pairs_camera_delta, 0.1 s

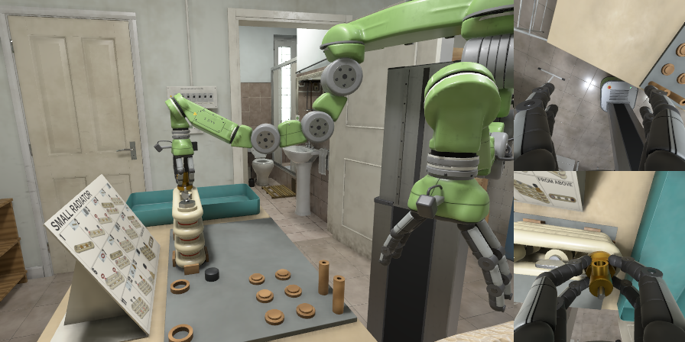R -255 34 1053, 2 98 22, -41 -19 89, 23, tips 19 -18 145, 18 21 146, -18 22 147, -18 -19 146. L 272 151 447, 2 98 21, -64 -15 75, 126, tips 18 74 147, 18 -74 147, -18 -74 147, -18 74 147. Base. Camera 458, -2 -98 -21

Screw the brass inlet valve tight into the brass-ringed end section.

R: position x=+0 y=+0 z=-1 rotation rx=-0.5 ry=-3.5 rz=-0.5 grip=+2 thumb thumb_x=+0 thumb_y=-2 thumb_z=+0 index index_x=+0 index_y=+1 index_z=+0 middle middle_x=+0 middle_y=+1 middle_z=+0 ring ring_x=+0 ring_y=-2 ring_z=+0 | L: position x=+0 y=+0 z=+0 rotation rx=+0.0 ry=+0.0 rz=+0.1 | base forward=+0 left=+0 turn_left=+0.0
